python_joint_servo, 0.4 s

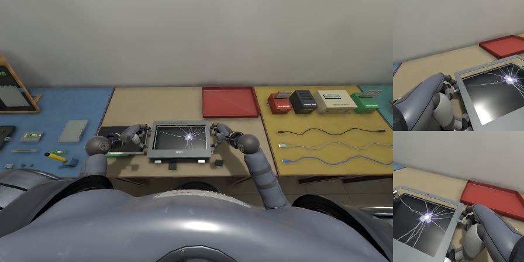R joints -9 15 -23 123 18 -64 33, 398 -44 55, -5 49 -87, 100 9 0, 45, tips 15 6 120, 15 87 121, 6 44 74, -10 40 66, -22 39 60. L joints -26 16 19 126 48 -65 7, 367 264 58, 6 -48 -87, -99 -10 -1, 45, tips 15 -5 120, 16 -87 122, 6 -44 74, -10 -40 66, -21 -39 59. Torso joints 756. Base. Head 5 62. Camera 114 5 648, 47 4 -88, 9 -100 0
right.servo_j([-0.150, 0.260, -0.400, 2.151, 0.318, -1.116, 0.577])
right.gripper.move(0.045)
right.move_thumb(0.015, 0.006, 0.120)
right.move_index(0.015, 0.087, 0.121)
right.move_middle(0.006, 0.044, 0.074)
right.move_ring(-0.010, 0.040, 0.066)
right.move_little(-0.022, 0.039, 0.060)
left.servo_j([-0.459, 0.277, 0.339, 2.201, 0.841, -1.128, 0.126])
left.gripper.move(0.045)
left.move_thumb(0.015, -0.005, 0.120)
left.move_index(0.016, -0.087, 0.122)
left.move_middle(0.006, -0.044, 0.074)
left.move_ring(-0.010, -0.040, 0.066)
left.move_little(-0.021, -0.039, 0.059)
torso.move(0.756)
base.move(0.000, 0.000, 0.000)
head.move(0.085, 1.083)

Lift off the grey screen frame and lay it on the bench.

right.servo_j([0.032, 0.218, -0.512, 1.989, 0.293, -1.103, 0.661])
right.gripper.move(0.043)
right.move_thumb(0.023, 0.005, 0.120)
right.move_index(0.018, 0.085, 0.121)
right.move_little(-0.021, 0.039, 0.060)
left.servo_j([-0.307, 0.355, 0.330, 2.042, 0.901, -1.152, 0.114])
left.gripper.move(0.043)
left.move_thumb(0.025, -0.006, 0.119)
left.move_index(0.019, -0.085, 0.122)
